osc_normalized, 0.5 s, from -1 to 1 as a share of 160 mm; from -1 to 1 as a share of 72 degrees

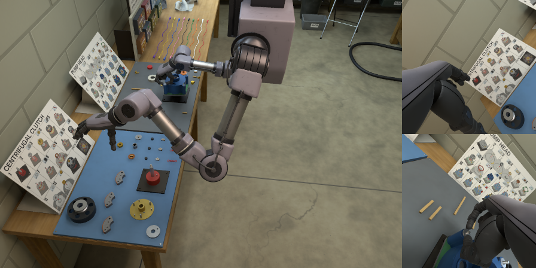R 465 -328 109, 1 -9 -100, 100 1 1, 4, tips 16 33 109, 22 59 110, 5 44 66, -12 42 58, -28 40 53. L 522 386 388, 26 20 -94, -95 24 -21, 96, tips 15 12 123, 26 -105 124, 5 -106 125, -16 -106 122, -40 -102 103. Base. Camera 68 1139 1213, 10 -71 -70, -99 -13 0

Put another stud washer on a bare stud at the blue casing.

[-0.003, -0.001, -0.016, -0.006, 0.005, 0.000, 0.99, 0.000, 0.000, 0.000, 0.000, 0.000, 0.000, 0.000, 0.000, 0.007, 0.000, 0.000, 0.000, -0.002, -0.001, 0.007, 0.000, 0.000, 0.000, 0.000, 0.000, 0.000, -1.00, 0.000, 0.000, 0.000, 0.000, 0.000, 0.000, 0.000, 0.000, 0.000, 0.000, 0.000, 0.000, 0.000, 0.000, 0.000, 0.000, 0.000, 0.000]
